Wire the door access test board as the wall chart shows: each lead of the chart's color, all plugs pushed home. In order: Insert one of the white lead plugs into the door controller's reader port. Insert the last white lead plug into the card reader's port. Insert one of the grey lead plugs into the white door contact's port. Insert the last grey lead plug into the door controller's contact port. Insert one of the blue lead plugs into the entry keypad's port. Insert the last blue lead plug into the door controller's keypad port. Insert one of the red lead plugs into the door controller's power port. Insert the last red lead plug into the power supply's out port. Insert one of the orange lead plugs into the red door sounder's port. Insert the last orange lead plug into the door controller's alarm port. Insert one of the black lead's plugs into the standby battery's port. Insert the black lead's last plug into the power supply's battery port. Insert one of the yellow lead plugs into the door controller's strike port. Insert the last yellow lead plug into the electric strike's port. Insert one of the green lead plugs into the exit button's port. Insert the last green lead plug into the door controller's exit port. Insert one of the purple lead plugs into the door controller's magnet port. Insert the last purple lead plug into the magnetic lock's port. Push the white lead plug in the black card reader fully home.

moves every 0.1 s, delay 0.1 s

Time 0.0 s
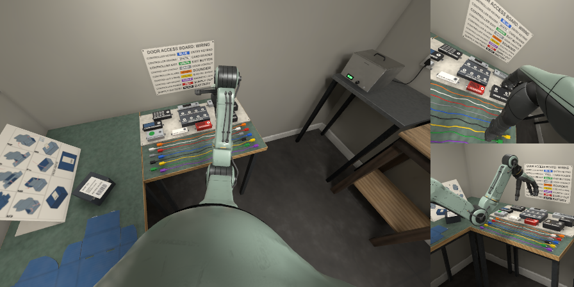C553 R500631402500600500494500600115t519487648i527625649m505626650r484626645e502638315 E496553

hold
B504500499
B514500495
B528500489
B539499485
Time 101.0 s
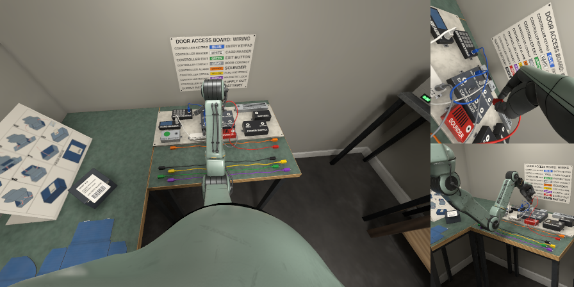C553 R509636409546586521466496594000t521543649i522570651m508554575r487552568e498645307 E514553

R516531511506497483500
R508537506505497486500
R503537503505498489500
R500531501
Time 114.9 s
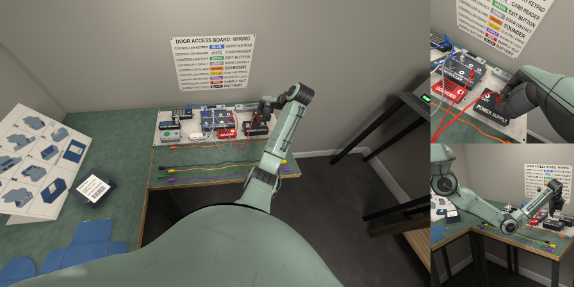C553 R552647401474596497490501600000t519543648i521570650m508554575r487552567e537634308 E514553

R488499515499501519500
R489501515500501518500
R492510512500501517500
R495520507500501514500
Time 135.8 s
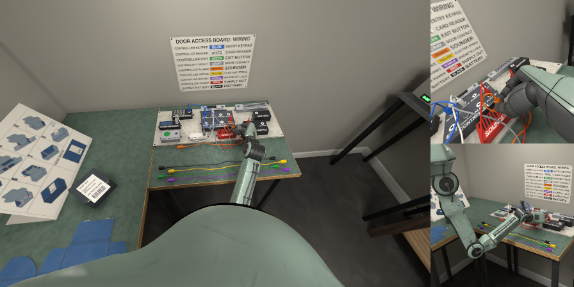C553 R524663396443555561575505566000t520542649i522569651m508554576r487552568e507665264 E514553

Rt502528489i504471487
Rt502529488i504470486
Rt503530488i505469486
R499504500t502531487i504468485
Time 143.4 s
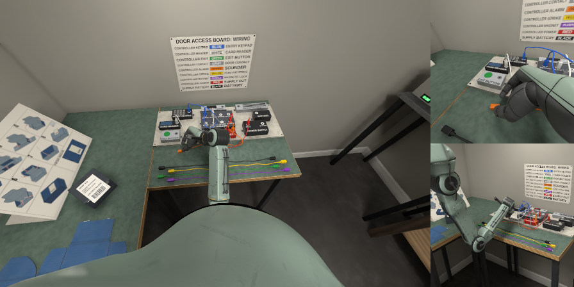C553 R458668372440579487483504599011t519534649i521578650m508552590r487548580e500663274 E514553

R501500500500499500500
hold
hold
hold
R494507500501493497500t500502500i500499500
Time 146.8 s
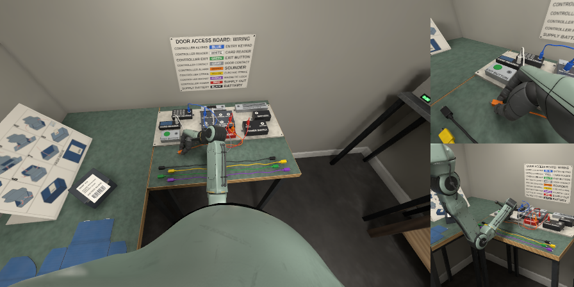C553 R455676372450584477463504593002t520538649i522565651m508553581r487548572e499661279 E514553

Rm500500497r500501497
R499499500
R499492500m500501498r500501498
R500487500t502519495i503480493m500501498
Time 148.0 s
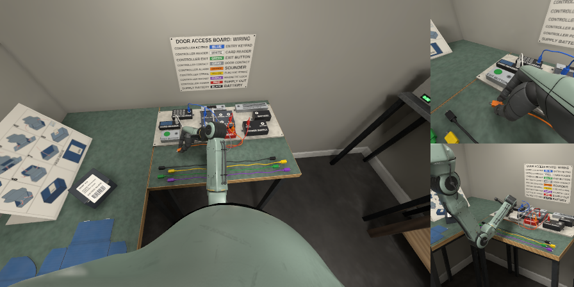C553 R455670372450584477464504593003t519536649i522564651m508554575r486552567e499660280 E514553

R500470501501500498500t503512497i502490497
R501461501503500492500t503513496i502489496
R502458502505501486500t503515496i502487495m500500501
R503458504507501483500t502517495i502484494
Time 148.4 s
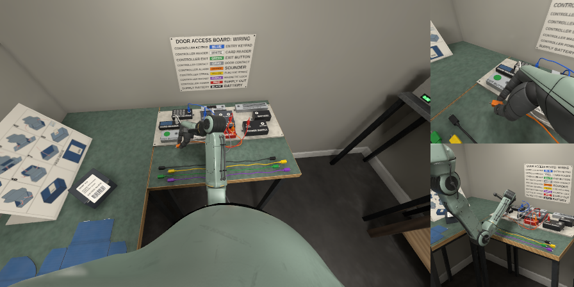C553 R455657372458588481465503593003t520537649i522565651m508554575r486552567e497657288 E514553

R506460507507500482500t502518495i503482493
R513465513507500482500t502519494i503480492
R519471519507501483500t503521494i504478492
R524479522507501483500
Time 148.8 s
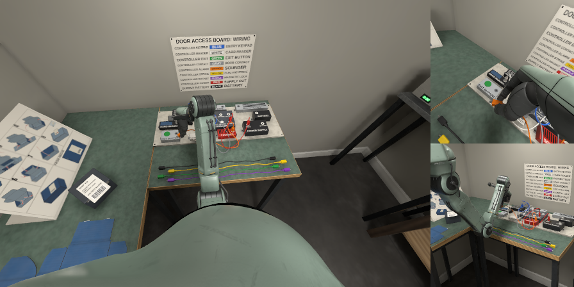C553 R460643376479597490466502594002t520538649i522565651m508554576r486552567e493651298 E514553

R526484524507500482500
R527488525507500482500i502478491
R527490526507501482500
R527491526507501482500
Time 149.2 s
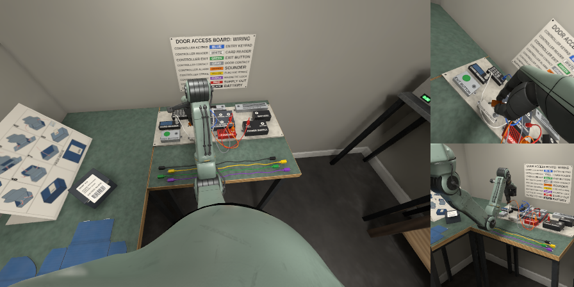C553 R472635387505600500468501595002t520538649i525564651m508554576r486552567e491645307 E514553

R528491525508501482500
R528491525508501482500
R528493525508501482500t505521493
R528496526508501482500
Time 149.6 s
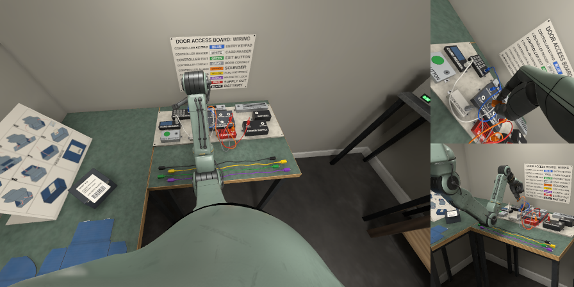C553 R485631398530595510470500595002t519538649i524565651m508554576r486552567e490641311 E514553

R528500526508501482500
R526511524508500482500
R522524520508500482500
R514535513508501482500
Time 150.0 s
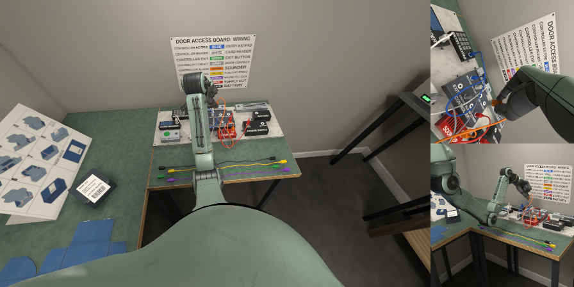C553 R500632411557580520471497596002t520538649i524565651m508554576r486552567e489643308 E514553

R507542507508501482500
R502543503507500484500
R500541501506499487500
R500534500504499493500
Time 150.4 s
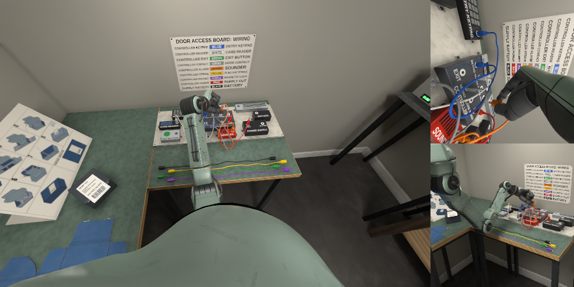C553 R504649414574562526471495596002t520538649i524565651m508554576r486552567e488652296 E514553

R501526500
R500515500t501521493i502477491
R500508500t501515496i501483494m500500499
Rt501510498i500488496
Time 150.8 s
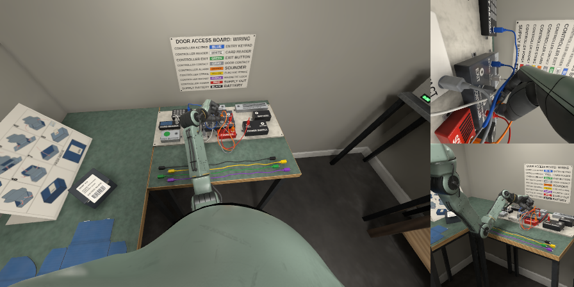C553 R504658414577558527471494595002t520539649i524565651m508554576r486552567e489654292 E514553

hold
Rt502511497
hold
hold
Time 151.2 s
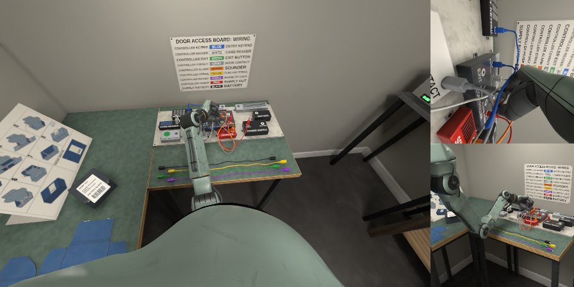C553 R504658414576558528470494595003t519537649i523565651m508554575r486552567e489654292 E514553

R500503497505500499500
R501505496510500498500
R501507497t502513497i502486496
R500507498503500499500t502515496i502484494m500500501
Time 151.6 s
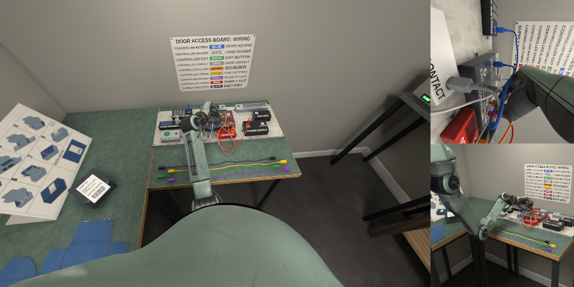C553 R504659414577555532470487595003t519538649i523565651m508554575r486552567e489656288 E514553

R500507499t502517496i502482494
R501506500t503519495i503481493
R501504500t503520494i504479492
R501505499t503522493i504476491
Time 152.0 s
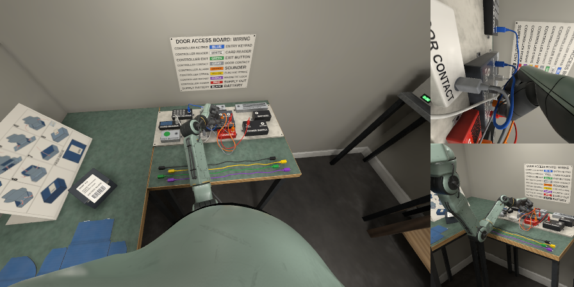C553 R504661414578554533470485594002t518538649i522565651m508554576r486552567e490657287 E514553

R501505499499500500500
hold
hold
R502505498t504525491i503472488
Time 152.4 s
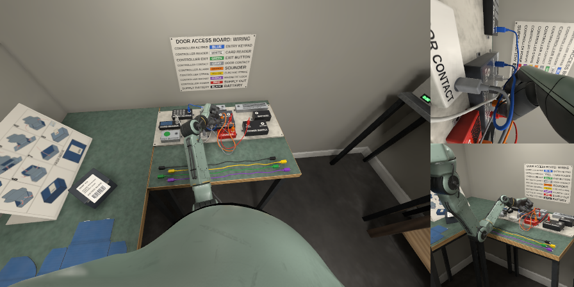C553 R504661414577554533470484594001t518539649i524565651m508554576r486552567e490657287 E514553

R502506498t504528490i503469486
R502507498t504529490
R502508498
R503510498
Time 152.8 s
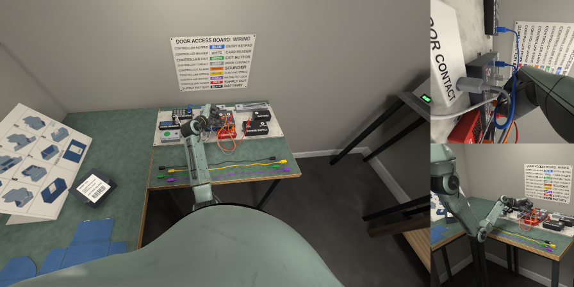C553 R505661414577554534470484594001t517539649i522565651m508554576r486552567e490657286 E514553

R504511498
R504513498
R504514497
R505514497
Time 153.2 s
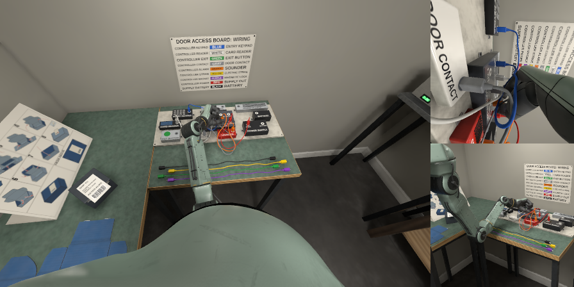C553 R505662414577554534470483594001t517540649i522566651m508554576r486552567e490658286 E514553

hold
hold
R504514498
R504515498
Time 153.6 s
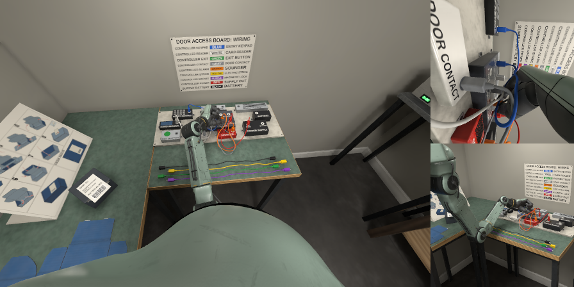C553 R505662414577554534470483594000t517541649i522567652m508554576r486552567e490658286 E514553

R505516497
R505516497
hold
R505516498
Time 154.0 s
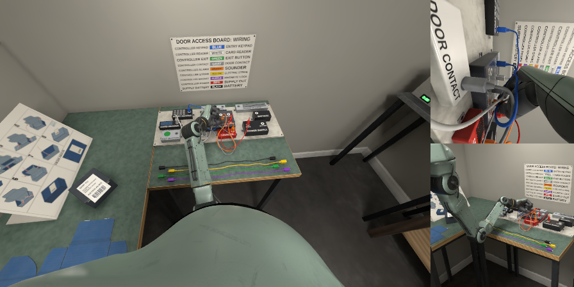C553 R505662414577554534470483594000t516541648i522567652m508554576r486552567e490658286 E514553

hold
hold
hold
Rt511526490i506466485
Rt514526491i505473490
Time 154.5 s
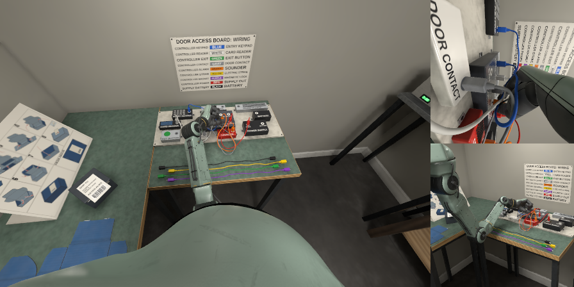C553 R505662414577554534470483594000t517541648i522567652m508554576r486552567e490658286 E514553

hold
Rt513526490
hold
hold
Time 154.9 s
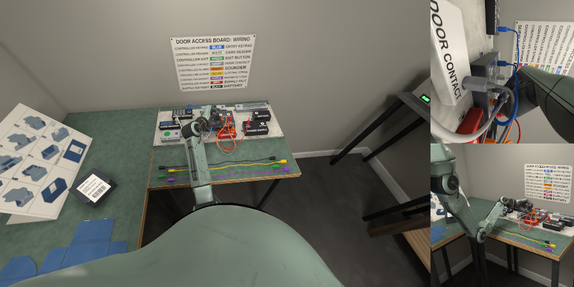C553 R505663414577554534471483594000t521541649i521568652m508554576r486552567e490658286 E514553

hold
hold
hold
R502509500t498502500i501499498m500499517r501496512
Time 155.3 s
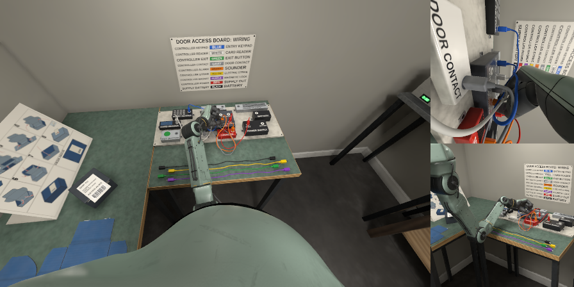C553 R505663413577554534471483594000t521541649i521568652m508554576r486552567e490658286 E514553

R500503501t497499500i499510498m500500519
R500502501t497495500i499511496m500501518
Rt499492499i499515496m500503510
Ri499513498m500501505
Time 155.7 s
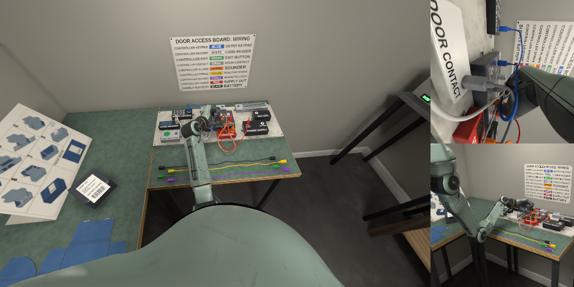C553 R505662413577554533470485594009t518537649i521578648m508553596r487548579e490658285 E514553

Rt500494500i499510500m499501505
Rt501508499i499502501m500499495
R499500501t502519496i501488499m500499492r500501497
R495492499t504528492i503477496r500500496
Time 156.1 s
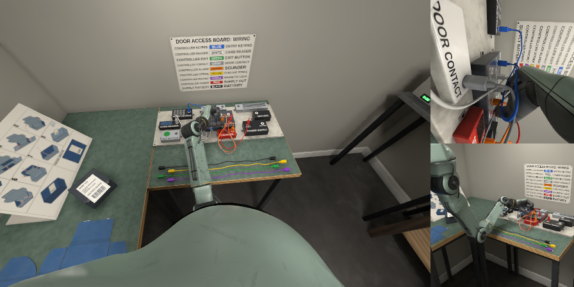C553 R505662413577554533470485594008t519541647i520582648m508553593r487548579e490658285 E514553

R491482496500500501500t503523492i503479495m500499496
R489471495499500505500t502514495i502489497m500499496r500500497
R490462495497501510500t500503500i500498501r500500497
R492457496495501514500t498479505i498508504m500500501r500500505
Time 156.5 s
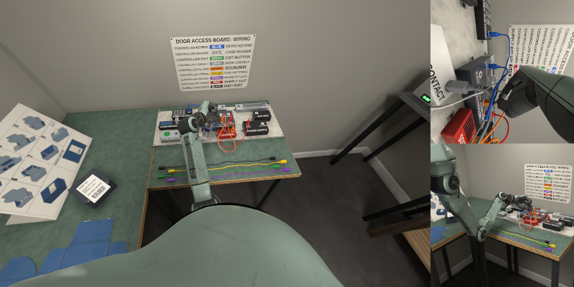C553 R501651411573561532471484595000t521554644i522569646m508552587r487548574e488656289 E514553

R495457496495501516500t498480505i498508504
R494458493495501517500
R490461488494501518500
R484470481494502518500
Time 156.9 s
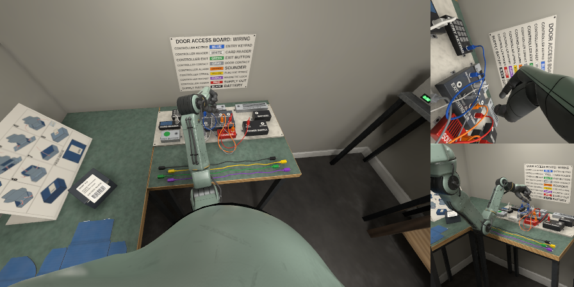C553 R496634407555579526476485596011t519535649i521577650m508552590r487548580e488648301 E514553

R479482474495502518500
R476493471495501517500
R475501470494501517500
R474506470494501518500
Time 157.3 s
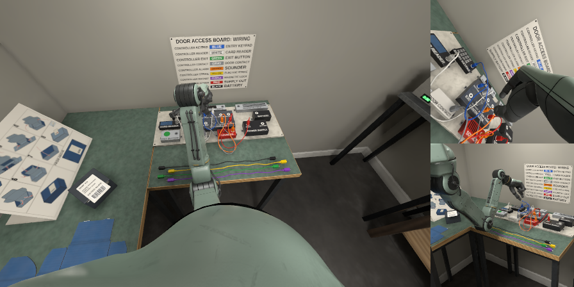C553 R485630395533592520482486597011t519535649i520577650m508552590r487548580e487647302 E514553

R475508471494501518500
R475509471494501518500
R475510470494501518500
R476511470494501518500
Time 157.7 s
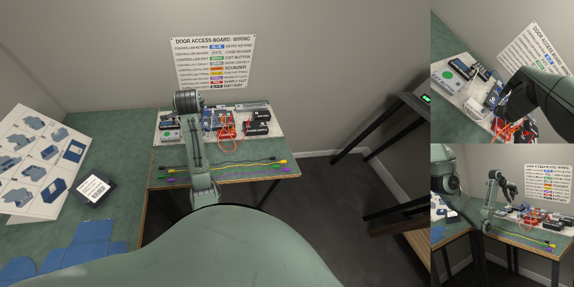C553 R474634383511598513486488598011t519535649i520577650m508552590r487548580e487650299 E514553

R476511471494501518500
R476513471494500518500
R476515471494500518500
R476515471494501518500
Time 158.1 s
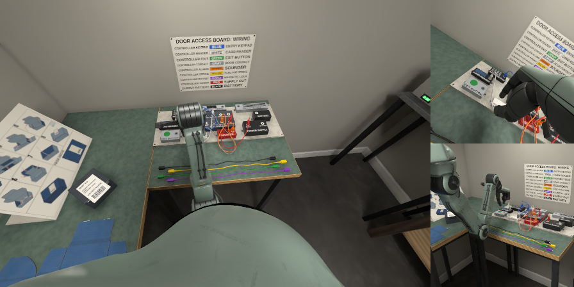C553 R462639370485599506489492599011t519535649i520577650m508552590r487548580e489655290 E514553

R476516471494501518500
R477518472495501518500
R478520473495501518500
R479524474495500518500
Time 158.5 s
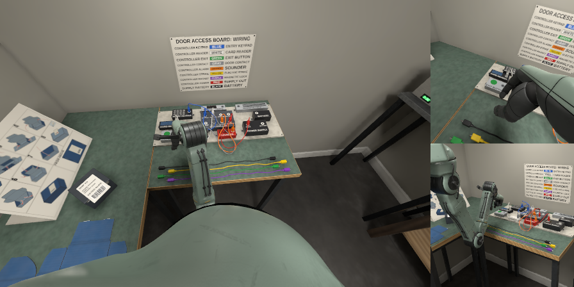C553 R449647356456590498492498600011t519535649i520577650m508552590r487548580e493663272 E514553

R481529477495500518500
R487535484495501518500
R492538491495501516500
R494534495497501510500
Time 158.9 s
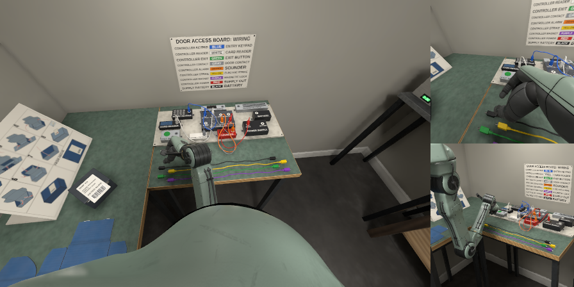C553 R442661348435576492492504600011t519535649i520577650m508552590r487548580e498667252 E514553

R495527498
R497517499
R499507499
R500502500
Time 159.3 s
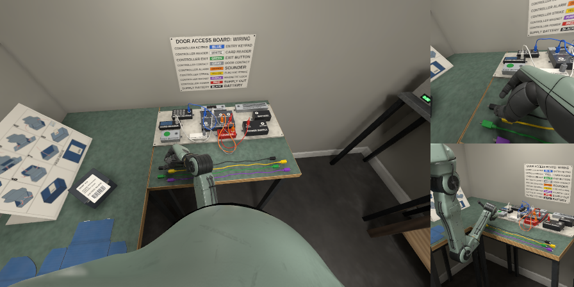C553 R440669347433573492493504600011t519535649i520577650m508552590r487548580e499667246 E514553

hold
hold
hold
R494507499t500502500i500499500
R488514498
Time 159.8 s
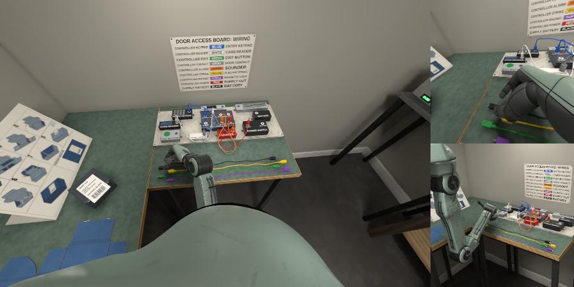C553 R439670347433574492493504600011t519535649i520577650m508552590r487548580e499667246 E514553

R489515498t500501500
R493513499
R496510499500500501500
R498508499
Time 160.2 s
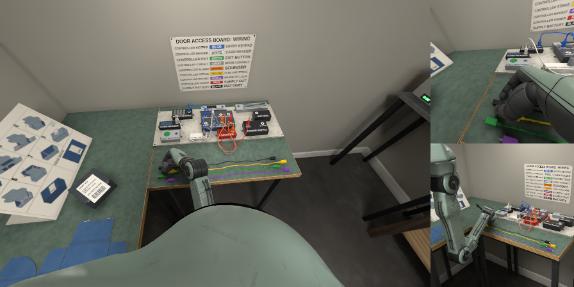C553 R435676347432573492493504600009t519536649i521577650m508552590r487548580e499667244 E514553

R499505500
hold
hold
Rt500504500i500497500
Rt499505500i500496500
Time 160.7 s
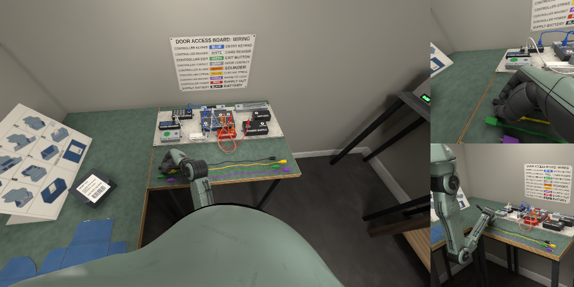C553 R435676347432573492493504600009t520536649i521576650m508552590r487548580e499667244 E514553

Rt499506500i500496500
Rt499506500i500495500
Rt499506499i500494500
Rt499507499i501494500
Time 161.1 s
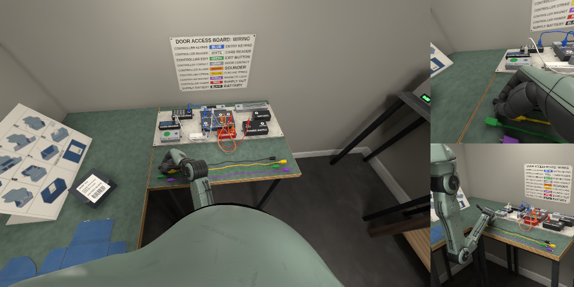C553 R435676347432573493493503600002t520541649i521573651m508552590r487548580e499667243 E514553

Rt499502499i500497499
Rt500509498i501490497m500500498r500500498
Rt501515495i503483494m500499496r500500496
Rt502520493i504479492
Rm500500496r500500496
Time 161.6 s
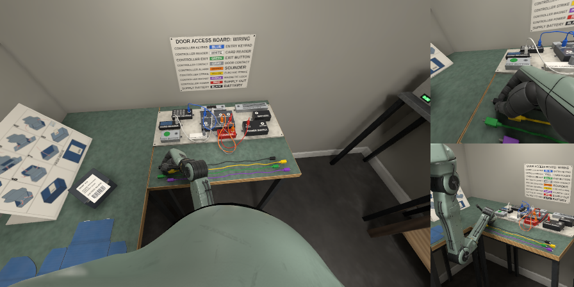C553 R435676347432573493493503600000t520543649i521571651m508552588r487548578e499667243 E514553

R499504499t501519493i503479492m500500496r500500497
Rm500500496r500500497
Rm500500496r500500497
hold
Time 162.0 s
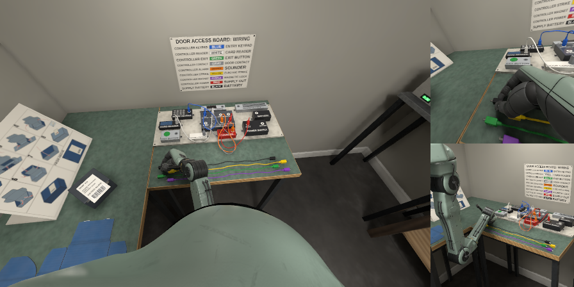C553 R435676347432573492493504600000t521544649i523571651m508552582r487548573e499667243 E514553

Rm500500496r500501497
R499500499
R499494499m500501497r500501497
R499488500
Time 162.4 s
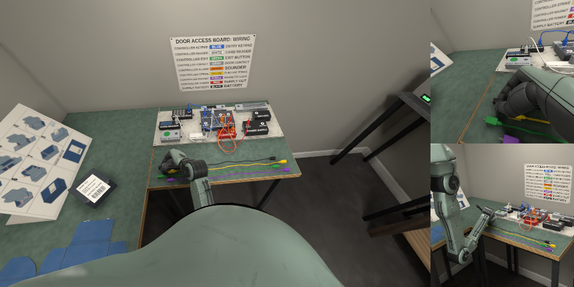C553 R435675347432573492493504600000t520544648i522571651m508552578r487549570e499667244 E514553

R500486500t501513496i501485495m500501498r500501498
R500489500t501508498i500489497m500501498r499502499
R500494500m500501499
R500498500
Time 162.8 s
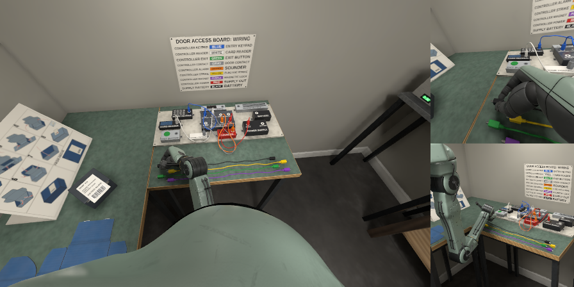C553 R435671347432573492493504600000t520543649i521571651m508554575r486551568e499667246 E514553

Rt502510497
hold
hold
R500485500500500499500
